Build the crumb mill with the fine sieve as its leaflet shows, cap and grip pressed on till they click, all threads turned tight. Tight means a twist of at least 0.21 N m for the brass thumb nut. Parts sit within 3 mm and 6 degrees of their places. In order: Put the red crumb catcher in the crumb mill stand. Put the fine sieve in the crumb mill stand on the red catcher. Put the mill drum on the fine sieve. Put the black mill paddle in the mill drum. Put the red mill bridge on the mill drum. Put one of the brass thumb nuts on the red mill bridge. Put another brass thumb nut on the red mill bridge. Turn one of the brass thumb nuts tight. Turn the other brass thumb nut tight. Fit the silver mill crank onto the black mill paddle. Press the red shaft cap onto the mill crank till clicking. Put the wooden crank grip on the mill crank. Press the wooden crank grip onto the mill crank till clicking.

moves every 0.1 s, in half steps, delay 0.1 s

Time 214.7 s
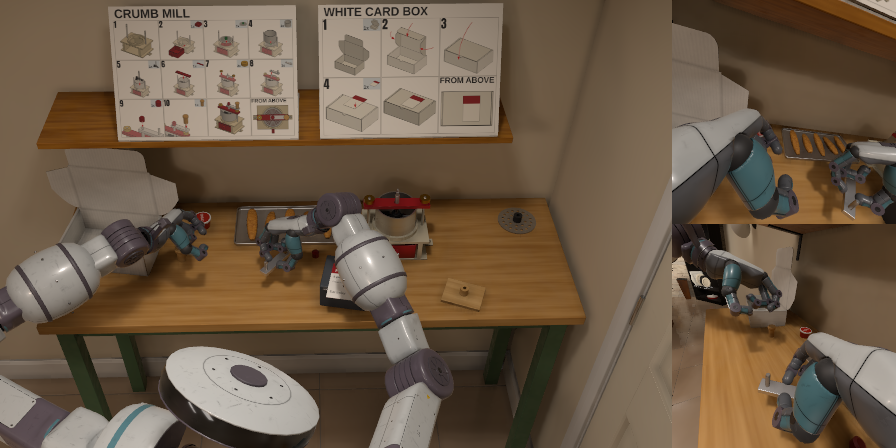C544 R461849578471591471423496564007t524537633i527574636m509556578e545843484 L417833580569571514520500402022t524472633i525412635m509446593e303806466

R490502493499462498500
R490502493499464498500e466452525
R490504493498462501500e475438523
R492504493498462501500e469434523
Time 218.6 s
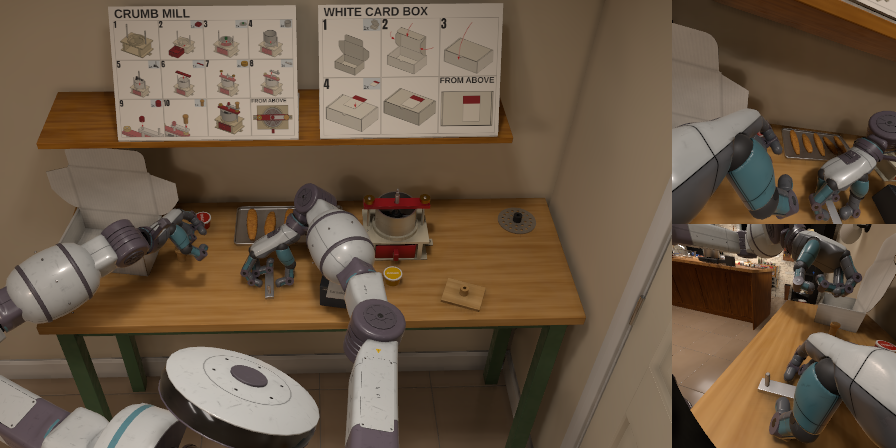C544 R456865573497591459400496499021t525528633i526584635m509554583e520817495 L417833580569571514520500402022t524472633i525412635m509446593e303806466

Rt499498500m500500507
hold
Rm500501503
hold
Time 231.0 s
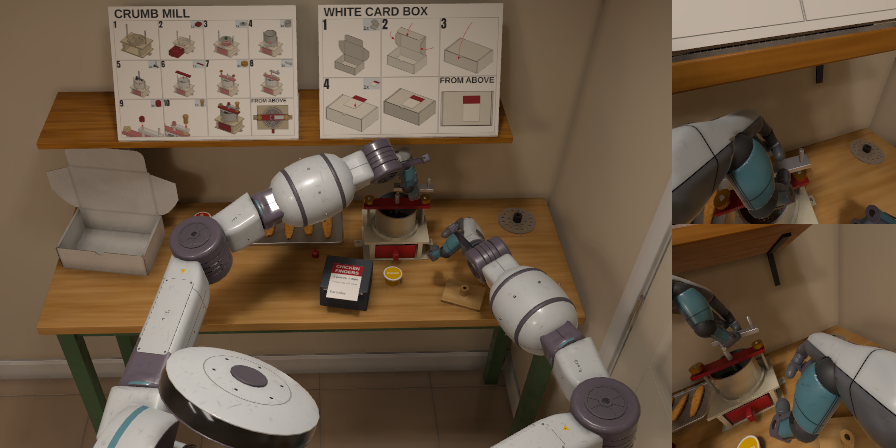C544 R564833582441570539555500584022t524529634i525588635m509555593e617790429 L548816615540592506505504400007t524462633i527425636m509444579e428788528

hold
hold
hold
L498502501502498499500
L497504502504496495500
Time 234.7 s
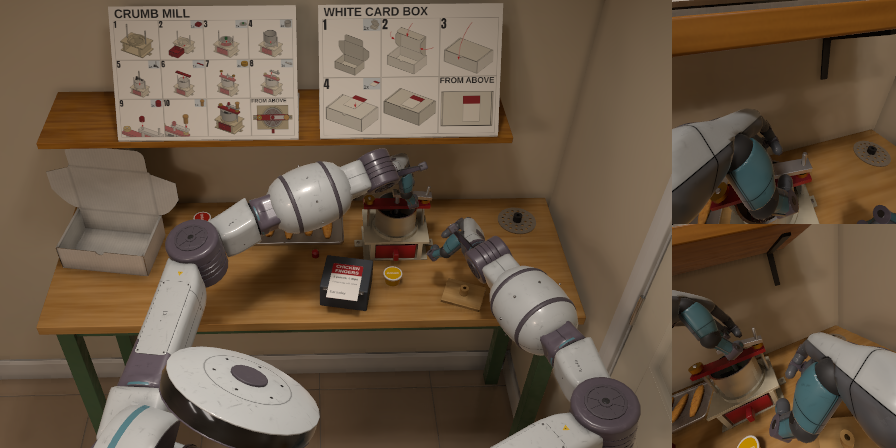C544 R564833582441570539555500584021t524529633i525587635m509555593e617790428 L546819615542590509508506401022t524471633i525413635m509446593e425791529

Rt500503499i500497499m500500498 L477476489
Rt500499500i500501500m500500501 L460494483503498498500
R496500501 L441504474504498495500
R478500501498502497500i500502501 L417508472504498492500e390508502
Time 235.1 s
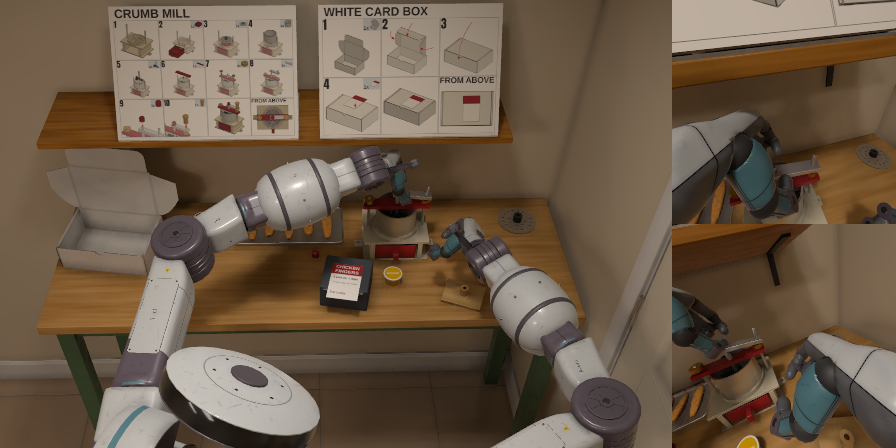C544 R564833581441570539555500584019t524531633i525585634m509554592e617790428 L540816612543589512509509401022t524471633i525413635m509446593e418788529

R454500499496506495500 L400508472501498492500
R427502499494508492500 L391506474500498493500
R406506500494510489500e473484545 L392506475498498494500e381514484
R395506503493512488500e464478556 L393506477498498494500e387510479
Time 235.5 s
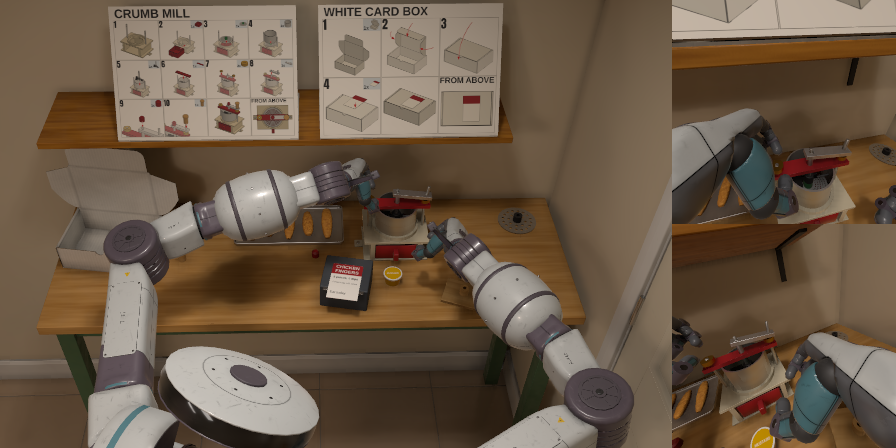C544 R552834581445574539558500581021t524530633i525587635m509555592e615788432 L518817606548586515512511401022t524471633i525413635m509446593e393792529

R394506504493512488500e458478564 L392504478498498494500e391512474
R393506507492510489500e447476569 L391502481495500494500e395514468
R394506511492510489500e439476572 L391500481495500494500e398512463
R394510518492512489500e427480584 L391500481498500494500e399510458
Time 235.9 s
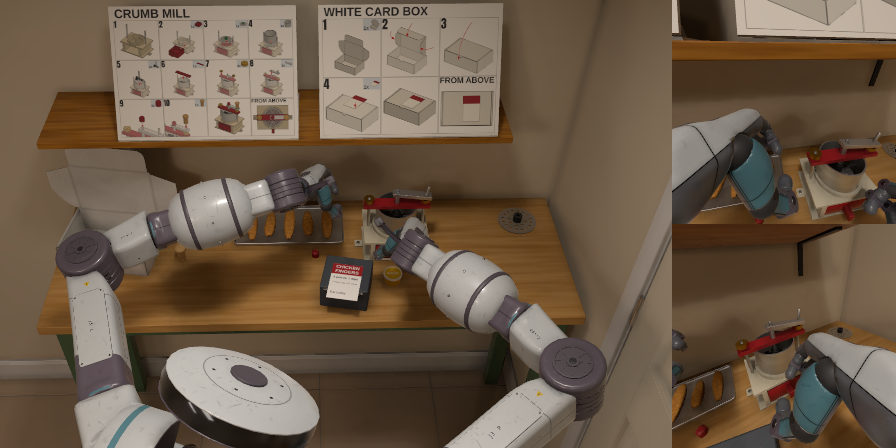C544 R530836583455580540565499576021t524530633i525587635m509555592e606784445 L495817601552584515514509401022t524471633i525413635m509446593e369794523

R397514526492510489500e419480585 L391498481498500494500e400512452
R399518532490510487500e412482583 L393500482496500495500e405514449
R405524536492510486500e405490583 L394500481496498495500e410510445
R411536538493508488500e404502576 L394500481497498492500e409508438
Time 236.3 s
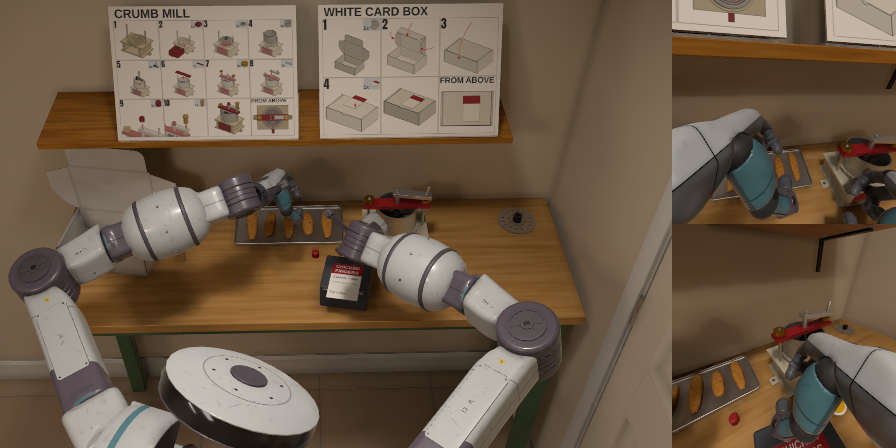C544 R508839589465586538571498571021t524530633i525587635m509555593e589780463 L472817597556582515515507401022t524471633i525413635m509446593e347797513

R422544535493508490500e410510567 L394498481498500494500e415512436
R443540527495506494500e430512550 L394498481498500494500e420508432
R463530517498504494500 L396500480498500494500
R484516509 L396500480498498494500
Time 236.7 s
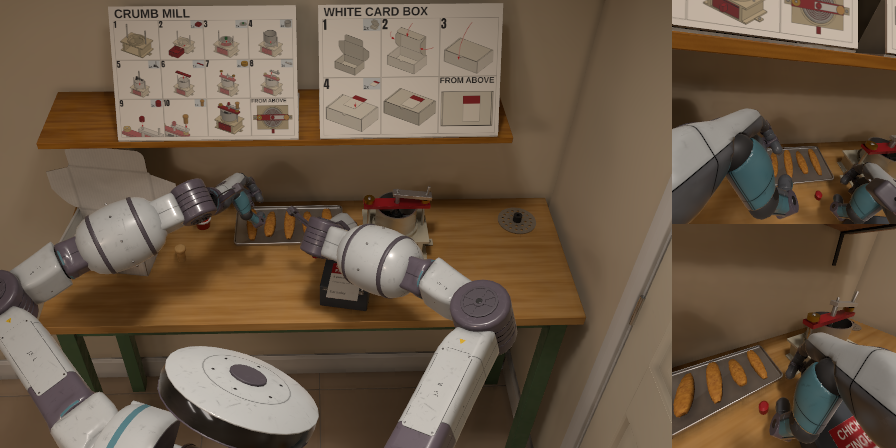C544 R493848596472589535574497567021t524530633i525587635m509555593e570781477 L449817592560579515517506402022t524471633i525413635m509446593e328799499

L396498480496498495500
R502500499 L394496481498500494500
L396500480498500494500
L394500481498498494500
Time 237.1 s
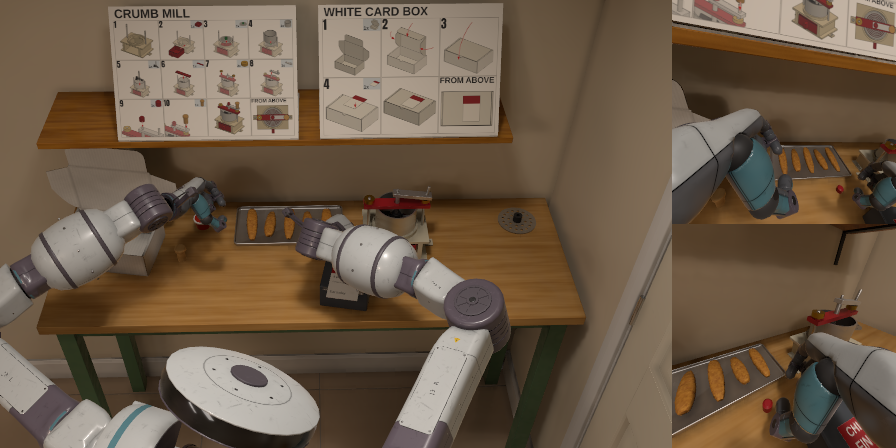C544 R492849596473590535574496567021t524530633i525587635m509555593e567782479 L426816588563576515518504402022t524471633i525412635m509446593e313801482

L394498481498498494500
L394500481497500492500
L394498481497500492500
L397500482498498494500
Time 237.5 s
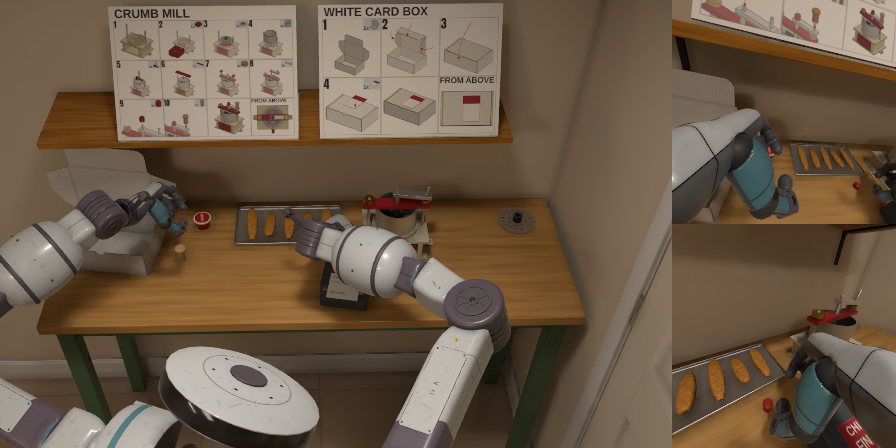C544 R492849596473590535574496567021t524530633i525587635m509555593e567782479 L403816583567573514519502402022t524471633i525412635m509446593e302802464

L403500483499498496500
L423498487499500496500
L446500490498500497500e487504465
L475502496e492506486
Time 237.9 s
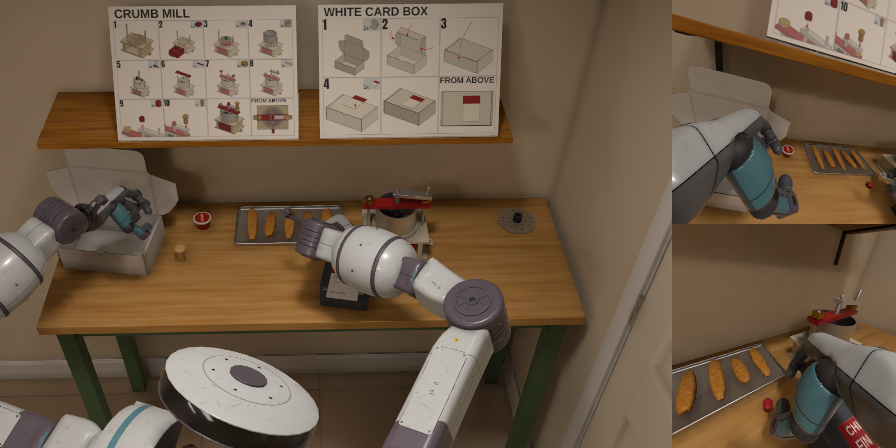C544 R492849596473590535574496567021t524530633i525587635m509555593e567782479 L384815580569571515520501402022t524471633i525412635m509446593e296802449

hold
hold
hold
L499500498
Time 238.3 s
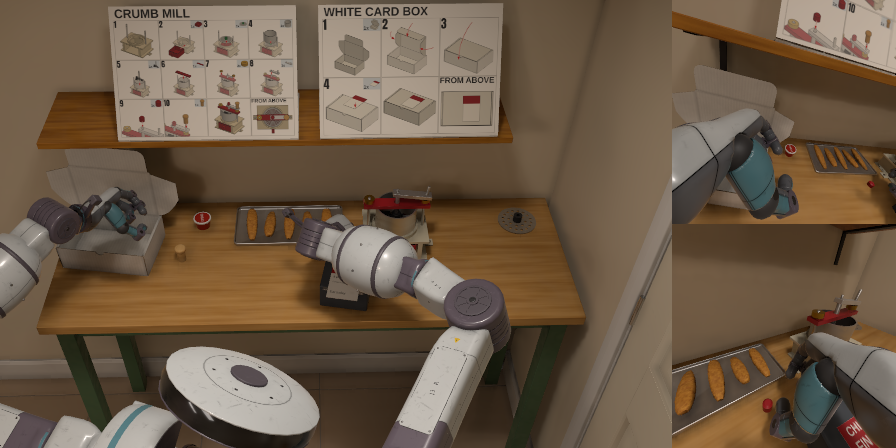C544 R492849596473590535574496567021t524530633i525587635m509555593e567782479 L382816579569571514520500402022t524471633i525412635m509446593e295802447

hold
hold
hold
R492512506500502500500
R483526510499502498500
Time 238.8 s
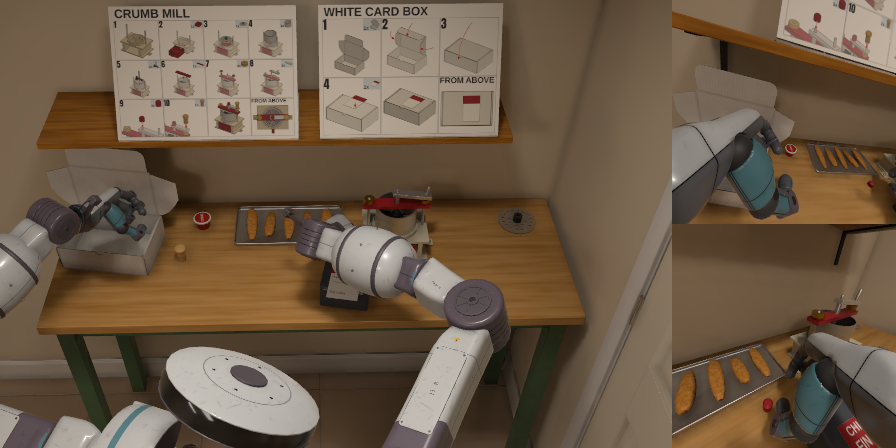C544 R492849596473590535574496567021t524530633i525587635m509555593e567782479 L382816579569571514521500402022t524471633i525412635m509446593e295802447

R476544515498502497500e465522523
R476554518e465522521
R481550514499502498500
R490534510
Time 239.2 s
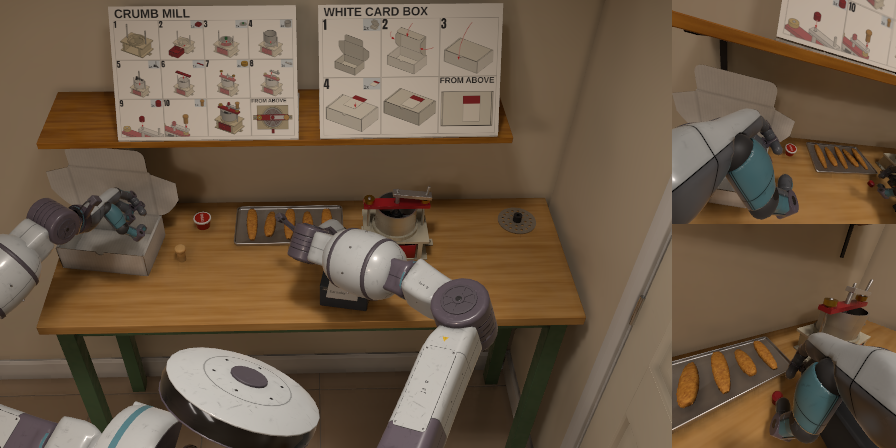C544 R488858599475591534575496566021t524530633i525587635m509555593e561787483 L381816579569571514521500402022t524471633i525412635m509446593e295802447

R495532504
R498520507
R498512504
hold
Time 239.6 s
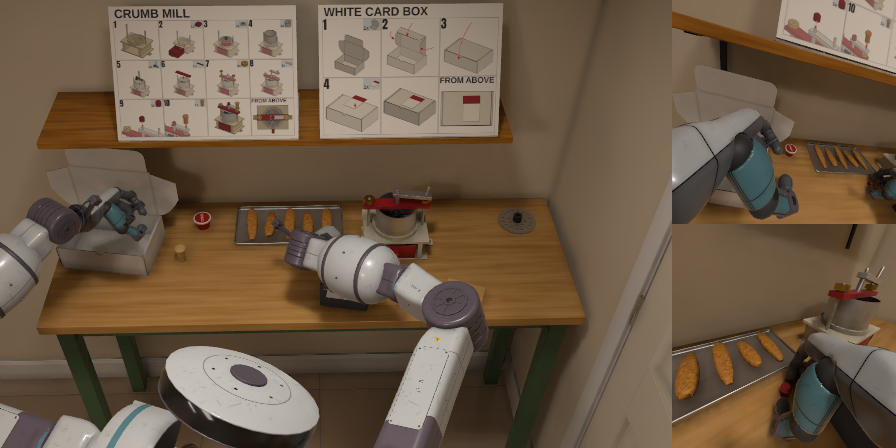C544 R486865601476591534576496565021t524530633i525587635m509555593e558791485 L382816579569571514520500402022t524471633i525412635m509446593e295802447

R500502500
Rt500500501
Rt500501501i500498500
Rt500504500i500495500
Rt500505500
Ri501495500
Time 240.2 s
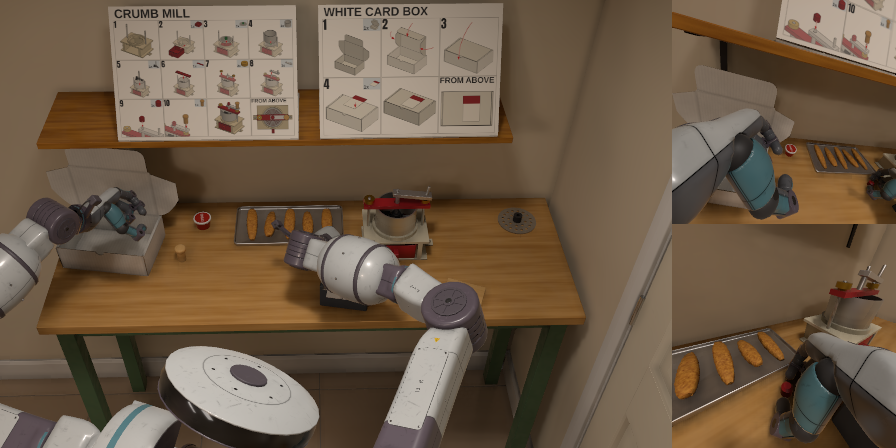C544 R486865601475591534576496565019t524530633i525585635m509555593e558791485 L382816579569571514520500402022t524471633i525412635m509446593e295802447

Ri500495500
Ri500495500
Rt499502500i500495500
Rt499503500i500495500
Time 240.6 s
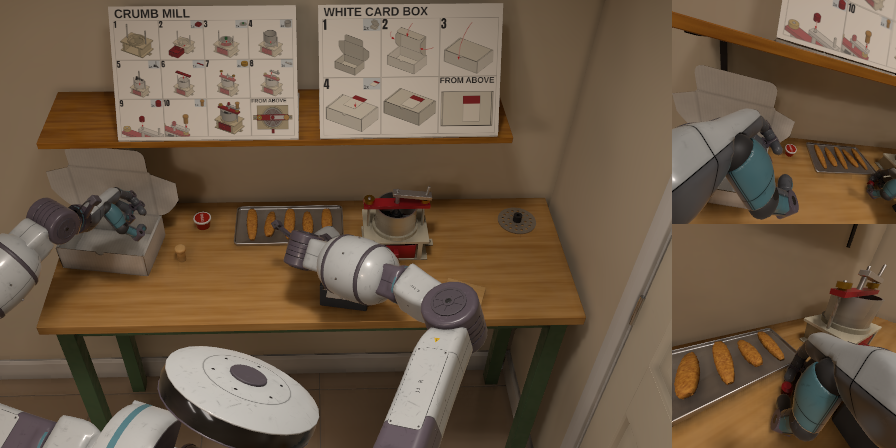C544 R486865601475591534576496565011t525535633i526579635m509555593e558791485 L382816579569571514521500402022t524471633i525412635m509446593e295802447

Rt499503500i500495500
Rt500504500i501495500
Rt500501499i501498499
Rt500507497i501493496m500500497
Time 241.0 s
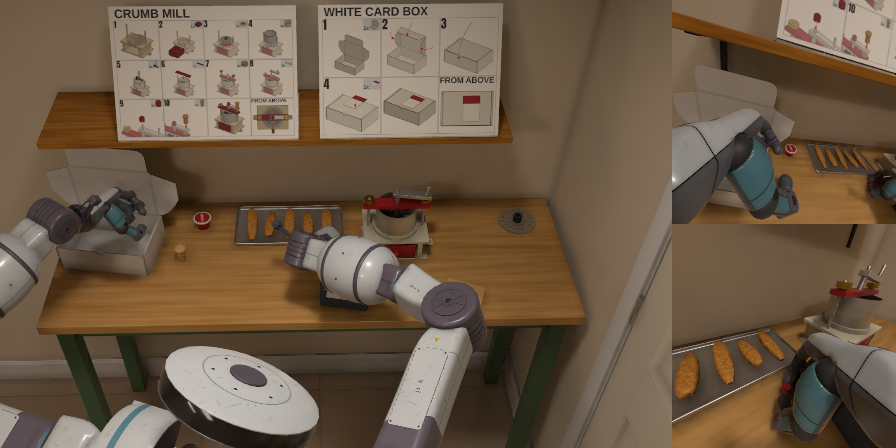C544 R486865601475591534576496565007t524537633i527574636m509555593e558791485 L382816579569571514520500402022t524471633i525412635m509446593e295802447

Rt501512494i502489493m500499496
Rt501510496i502491495
Rt500507499i501493498m500500496
Ri501494498m500500496
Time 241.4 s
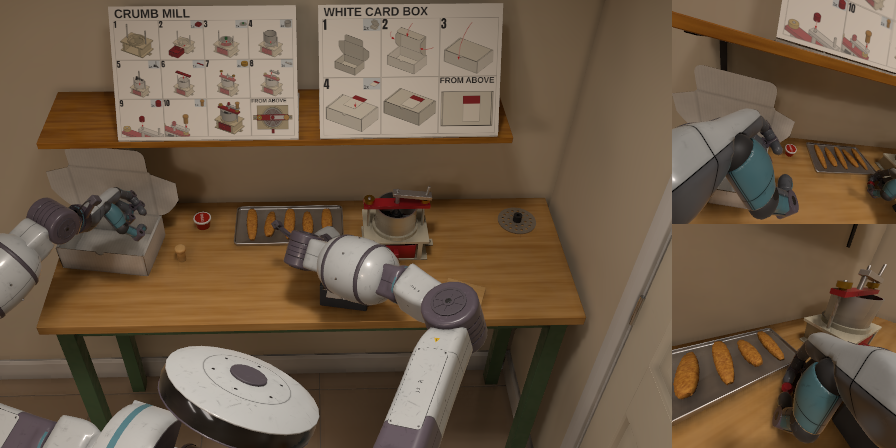C544 R486865601476591534576496565005t524538632i527573635m509554589e558791485 L382816579569571514520500402022t524471633i525412635m509446593e295802447

Rm500500496
Rt501506498i501493497m500500496
hold
R500500500m500500496
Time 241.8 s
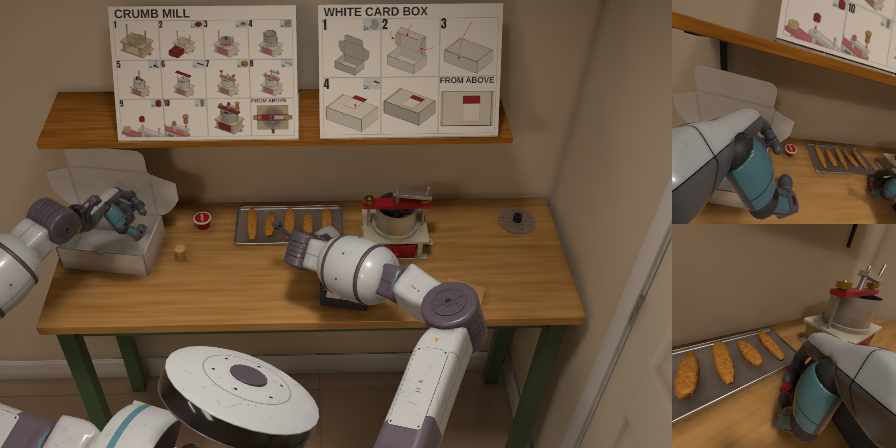C544 R486865601476591534576496565005t524538633i527573635m509554584e558791485 L382816579569571514520500402022t524471633i525412635m509446593e295802447

R500488500m500500496
R500470500m500501497
R507446500500496500500m500501498e511468492
R516426498500490500500e524454482
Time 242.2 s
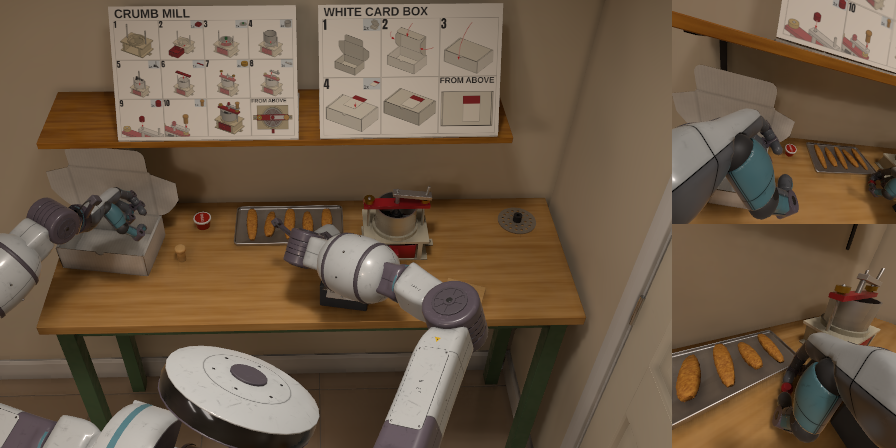C544 R486862601475591534576496565005t524538633i527573635m509554580e558790485 L382816579569571514520500402022t524471633i525412635m509446593e295802447

R529412496500482500500t501507497m500501499e543454471 L500498500
R540402493501476502500e556452461 Le500496500
R550410490500474500500e559462459
R554410495500472500500t501508497i502491496e558468457
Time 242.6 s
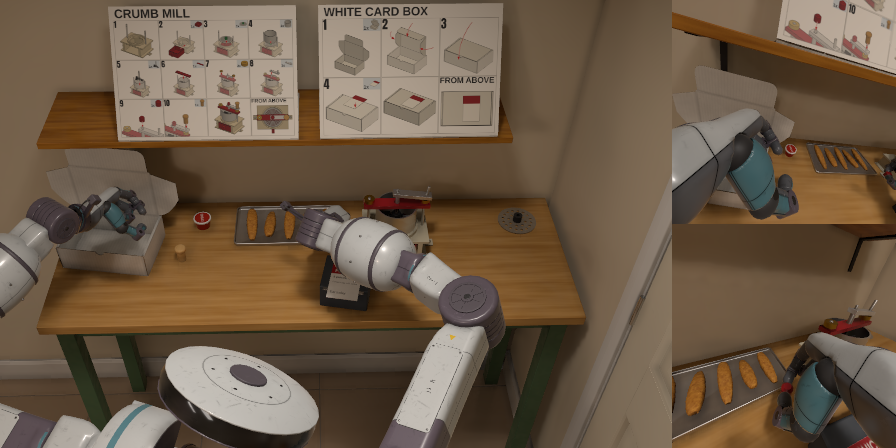C544 R491844600472591532567495574006t525538633i527573635m509556579e567780479 L382816579569571514520500402022t524471633i525412635m509446593e295802447

R560416500500470500500t501510496i502490495e560476453
R569424506498470501500t501511495i502488494e555486457
R580430513500470503500t501513495i502487493e549494462
R587444520500468503500t502514494i503486492e542506469
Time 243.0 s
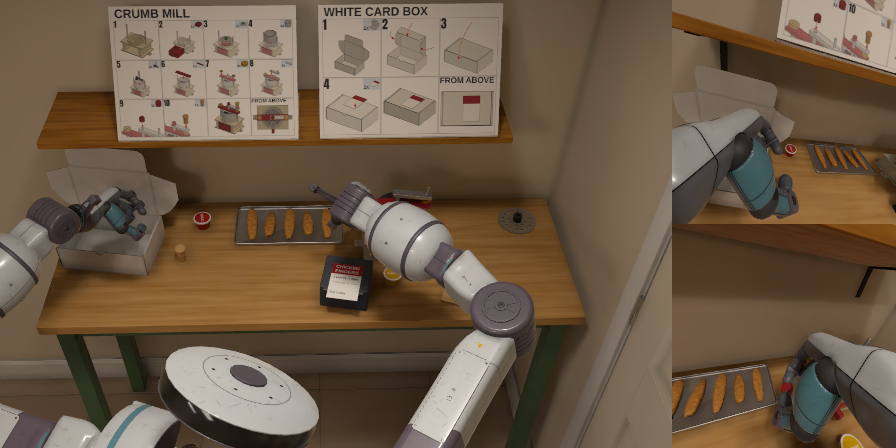C544 R504826599467591525550494587006t525538633i527573635m509556578e579774470 L382815579569571514520500402022t524471633i525412635m509446593e295802447

R594462530500470503500
R596470539500472503500
R594486543500474503500
R585490544500478503500
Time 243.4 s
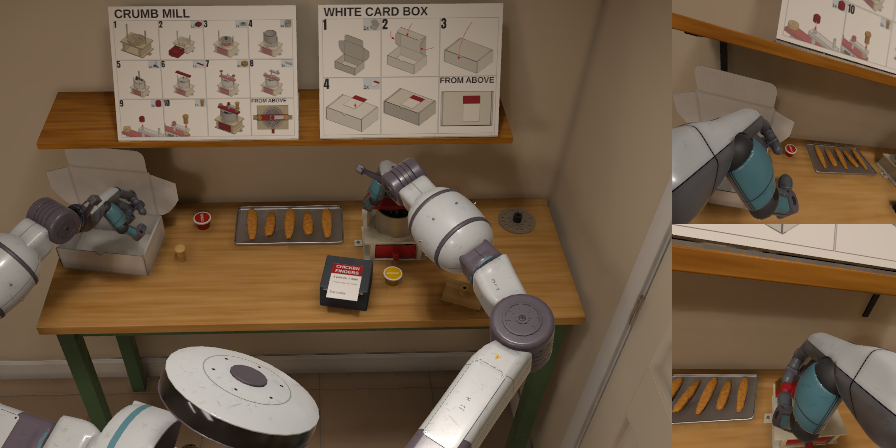C544 R524815605461591516529495596005t525539633i528573635m509556578e585778466 L382815579569571515521500402022t524471633i525412635m509446593e295802447

R566498536500484500500
R543500525500490500500
R522500513
hold
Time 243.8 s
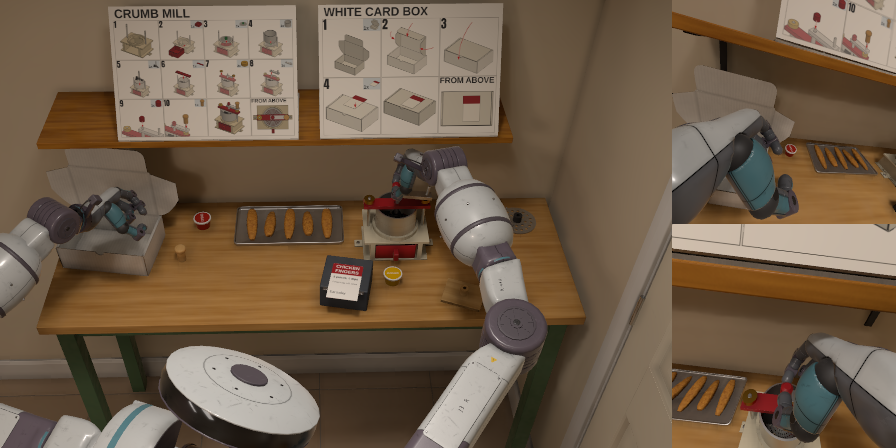C544 R539814612458590511516496599005t525539633i528573635m509556578e582785470 L382816579569571514521500402022t524471633i525412635m509446593e295802447

Rt502512495i501487493
Rt501508497i500491496
Rt501506498i500494497
hold
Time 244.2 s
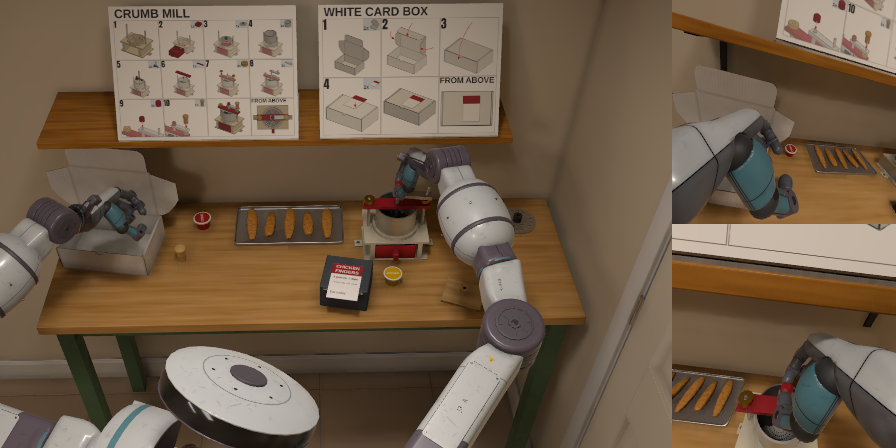C544 R539814613458590511516496599006t525538633i527573635m509556578e582786470 L382816579569571514520500402022t524471633i525412635m509446593e295802447

hold
hold
R500502500500500497500
R500506503e499492496
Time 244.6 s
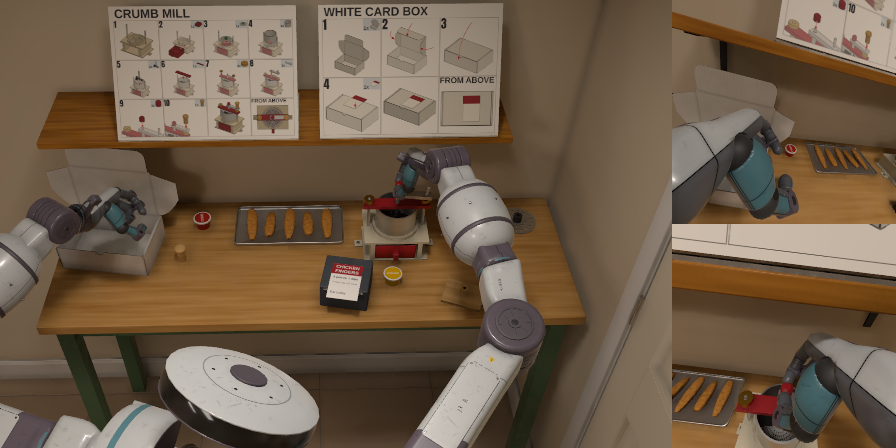C544 R539814613459590511516496599006t525538633i527573635m509556578e582786470 L382816579569571514520500402022t524471633i525412635m509446593e295802447

R498510501502500499500
R500510500
R500508500
R500510500
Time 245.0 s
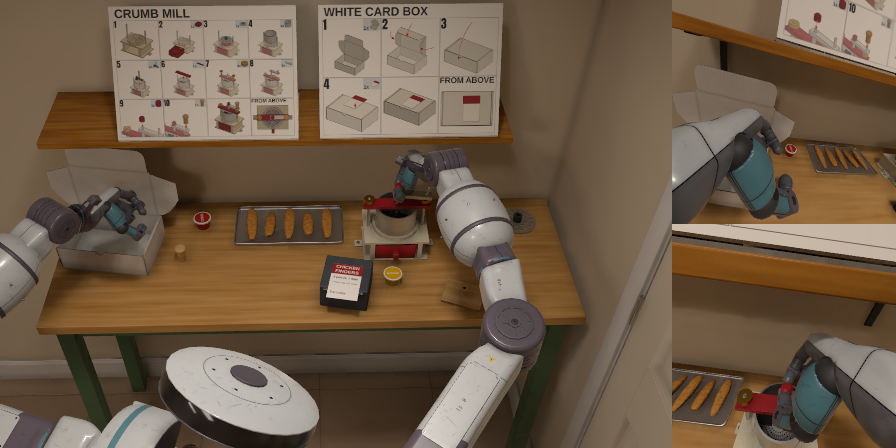C544 R539816613460591512516495598006t525538633i527573635m509556578e582785470 L382816579569571514520500402022t524471633i525412635m509446593e295803447

R500510500
R500510500
R500510500
R500500500i501493497
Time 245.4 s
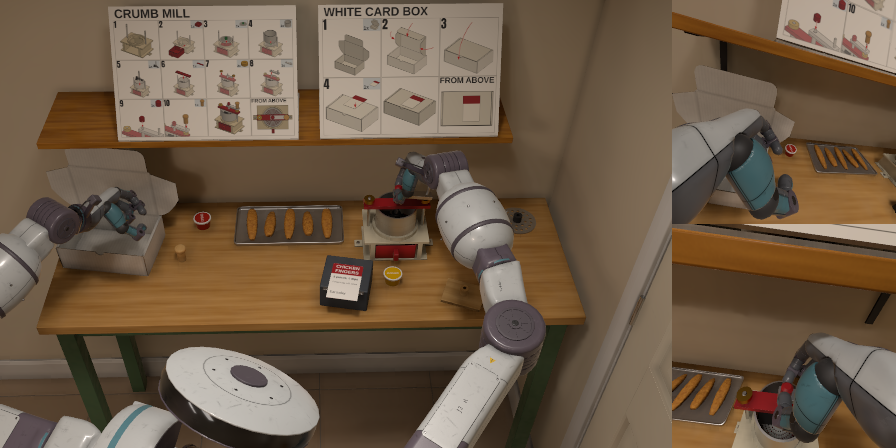C544 R539818613460591512516495598006t525538633i527573635m509556578e583786470 L382816579569571514520500402022t524471633i525412635m509446593e295802447

Rt501507497i502492496
hold
hold
hold
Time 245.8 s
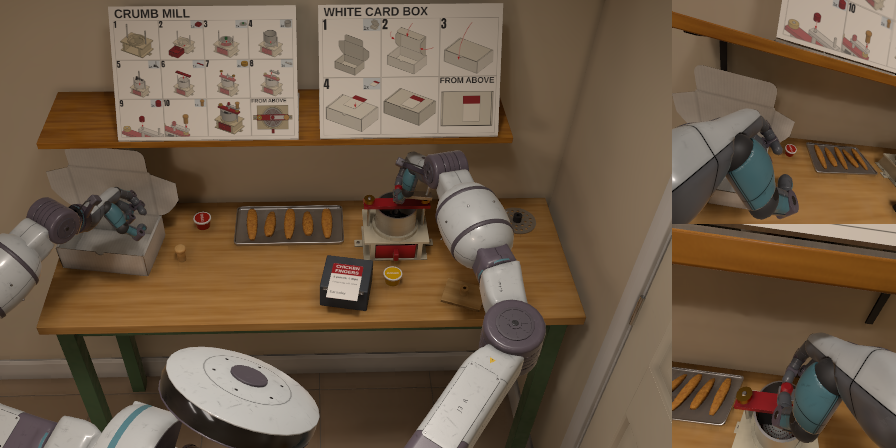C544 R539818613460591512516495599006t525538633i528573635m509556578e583786470 L382816579569571514520500402022t524471633i525412635m509446593e295803447

hold
Rt500506498i500494497
R500502500
R500504500
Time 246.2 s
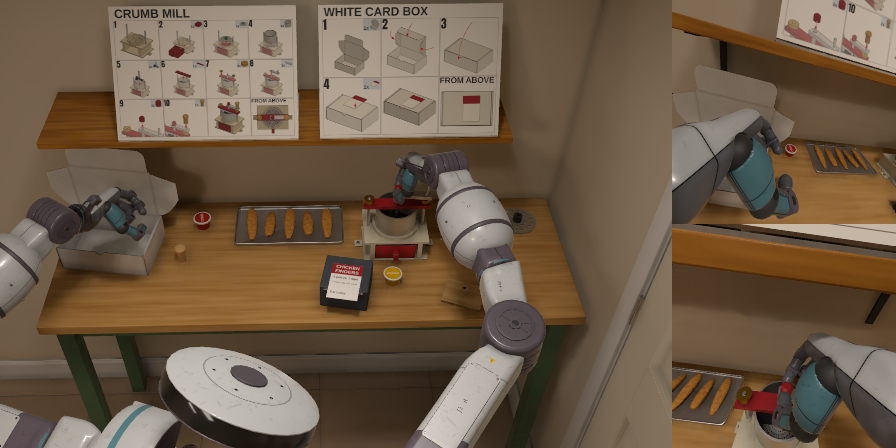C544 R539818613460591512516495599006t525538633i527573635m509556578e583786470 L382816579569571514520500402022t524471633i525412635m509446593e295803447

R500506500t501506498
R500508500t501507498i501493497
R500510500499500498500t501508497i502491496
R501512502t501510497i502490496
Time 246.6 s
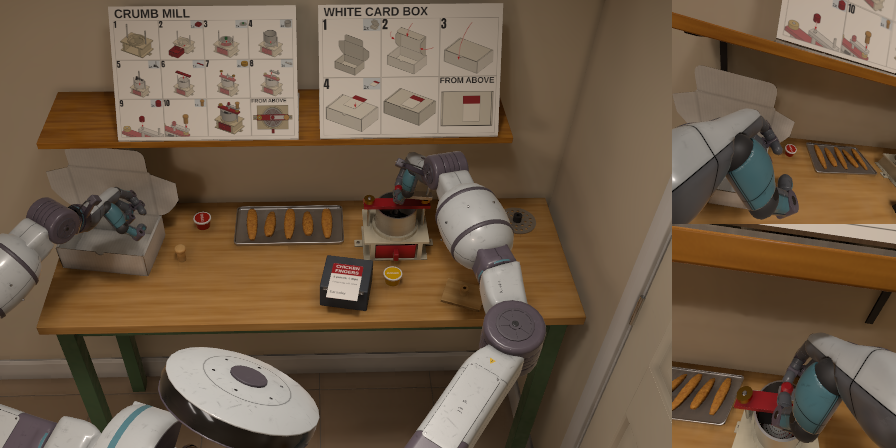C544 R539818613460591512516495598006t525538632i527573635m509556578e583786470 L382815579569571514520500402022t524471633i525412635m509446593e295802447

R501514502t501511496i502489495
R500514500t501513495i502487494
R500516500t501514494i502486493
R501518502
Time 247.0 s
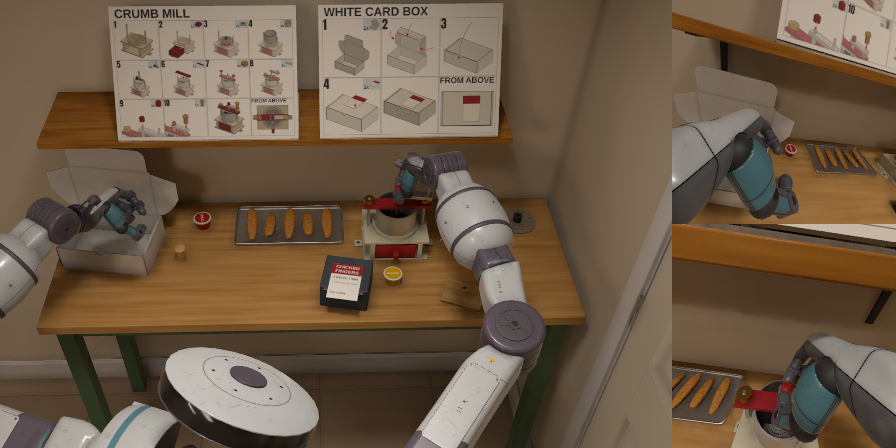C544 R539818613460591512516494599006t526539632i527573635m509556578e583786470 L381815579569571515520500402022t524471633i525412635m509446593e295802447

R501520502
R500522500
R501502502500500500500
hold
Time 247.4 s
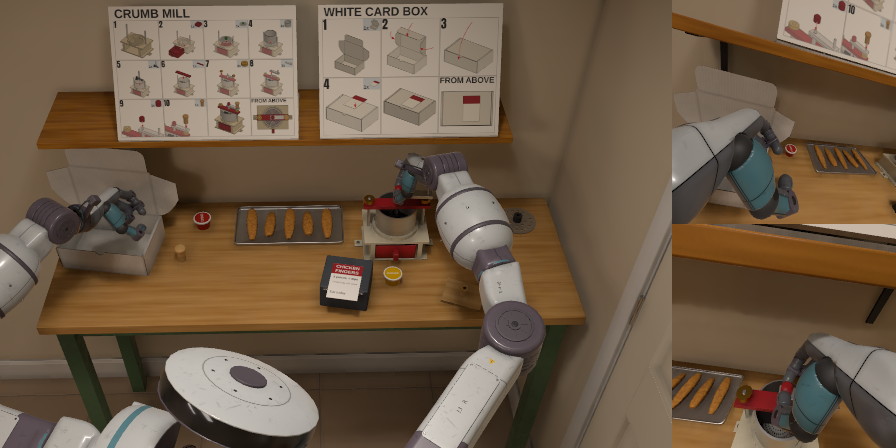C544 R539819613460591512516494599005t526539632i527573635m509556578e583787470 L381815579569571515521500402022t524471633i525412635m509446593e295802447

hold
hold
hold
hold
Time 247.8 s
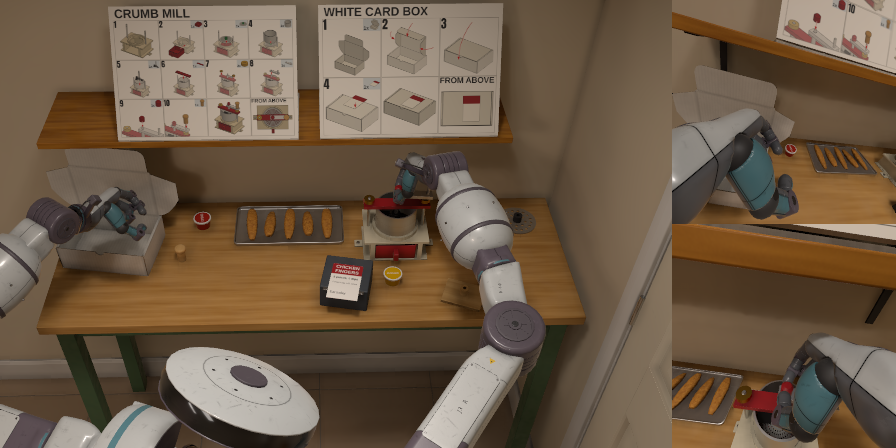C544 R540818613460591512516494599005t526539632i527573635m509556578e583787470 L382816579569571514520500402022t524471633i525412635m509446593e295803447

Rt500512495i502487493
Rt500506498i501494497
R500502500t500499500i500499500
Ri500501500
Rt500499500
Rt500499500i500501500
